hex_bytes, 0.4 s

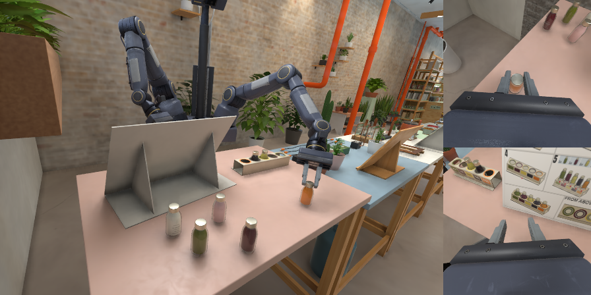R -185 274 869, 70 64 -32, -42 0 -91, 46. L 324 316 622, -30 64 -71, -92 0 39, 27. Base. Camera 403, 3 33 94, 100 -9 0

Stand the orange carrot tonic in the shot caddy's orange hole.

80080080080080080094095796E5E57A67F883FDA8800800800
